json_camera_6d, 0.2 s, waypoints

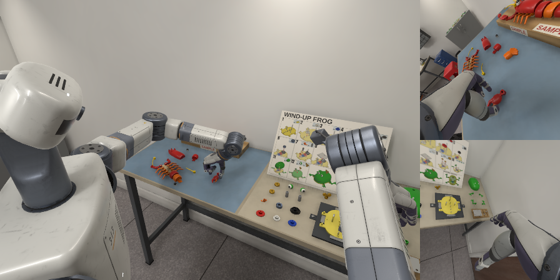R 327 166 503, 3 88 48, 96 -17 24, 96, tips 15 -12 123, 21 106 124, 4 106 125, -13 107 122, -28 104 102. L 23 153 1090, 3 88 47, 81 25 -52, 23, tips 15 -20 125, 15 -74 125, 7 -43 74, -10 -41 66, -21 -39 60. Base. Camera 685, -3 -88 -48
{"right": {"position": [0.327, 0.166, 0.503], "rotation": [-0.289, -0.447, 0.847, 0.957, -0.167, 0.238], "gripper": 0.096, "thumb": [0.015, -0.012, 0.123], "index": [0.021, 0.106, 0.124], "middle": [0.004, 0.106, 0.125], "ring": [-0.013, 0.107, 0.122], "little": [-0.028, 0.104, 0.102]}, "left": {"position": [0.023, 0.153, 1.090], "rotation": [0.579, -0.403, 0.709, 0.815, 0.251, -0.522], "gripper": 0.023, "thumb": [0.015, -0.020, 0.125], "index": [0.015, -0.074, 0.125], "middle": [0.007, -0.043, 0.074], "ring": [-0.010, -0.041, 0.066], "little": [-0.021, -0.039, 0.060]}, "base": [0.000, 0.000, 0.000]}

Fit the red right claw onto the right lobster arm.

{"right": {"position": [0.327, 0.166, 0.503], "rotation": [-0.289, -0.448, 0.846, 0.957, -0.166, 0.238], "gripper": 0.096, "thumb": [0.015, -0.012, 0.123], "index": [0.021, 0.106, 0.124], "middle": [0.004, 0.106, 0.125], "ring": [-0.013, 0.107, 0.122], "little": [-0.028, 0.104, 0.102]}, "left": {"position": [0.026, 0.165, 1.099], "rotation": [0.582, -0.410, 0.702, 0.812, 0.252, -0.526], "gripper": 0.024, "thumb": [0.015, -0.021, 0.125], "index": [0.016, -0.073, 0.125], "middle": [0.007, -0.043, 0.074], "ring": [-0.010, -0.041, 0.066], "little": [-0.021, -0.039, 0.060]}, "base": [0.000, 0.000, 0.000]}
